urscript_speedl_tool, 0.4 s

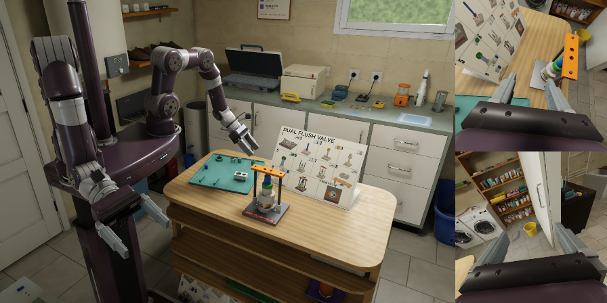R -180 469 537, 73 31 -61, -66 10 -74, 94. L 105 677 1339, 63 71 -31, -43 -1 -90, 60. Base. Camera 1746, -1 45 89, 100 1 0

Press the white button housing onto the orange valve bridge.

speedl(in_tool([0.000, 0.000, -0.001, 0.00, 0.00, 0.00]), a=5) # right
rq_move(0) # right
speedl(in_tool([-0.146, -0.147, -0.073, 0.10, 0.03, -0.09]), a=5) # left
rq_move(92) # left
set_base([0.000, 0.000, 0.000])
